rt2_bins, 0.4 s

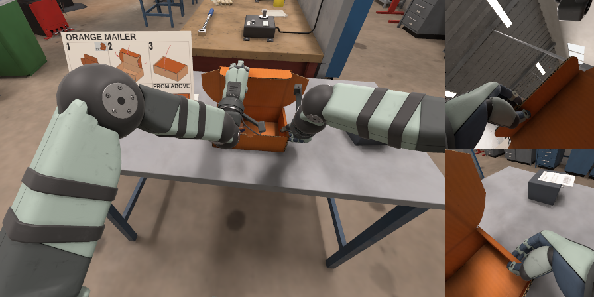R 634 -131 57, 53 51 -68, 25 -86 -45, 10, tips 12 26 104, 17 46 105, 4 49 105, -10 48 102. L 680 19 219, 98 -10 -17, -17 0 -99, 0, tips 13 -31 104, 19 -42 105, 4 -43 103, -11 -42 103. Base. Camera 132 10 495, 67 8 -73, 13 -99 0

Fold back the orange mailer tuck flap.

0 128 128 128 128 128 128 255 128 128 128 128 128 128 128 128 128 128 128 128 119 128 106 127 162 129 252 126 139 131 129 123 130 129 125 129 127 122 130 128 128 128
